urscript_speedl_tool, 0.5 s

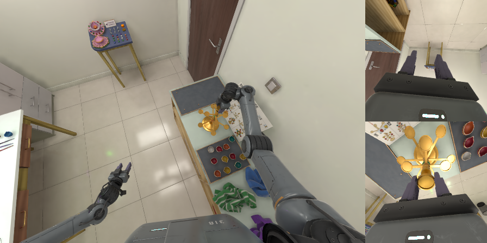R 260 765 395, 0 100 0, 8 0 -100, 41. L -370 838 20, -7 74 67, -100 0 -10, 47. Base. Head -6 69. Camera 1078, 0 93 36, 100 0 0

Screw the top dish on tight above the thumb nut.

speedl(in_tool([0.003, 0.000, 0.024, 0.00, 0.00, 0.00]), a=5) # right
rq_move(171) # right
speedl(in_tool([0.000, 0.000, 0.000, 0.00, 0.00, 0.00]), a=5) # left
rq_move(127) # left
set_base([0.000, 0.000, 0.000])
set_head([0.00, 0.00])
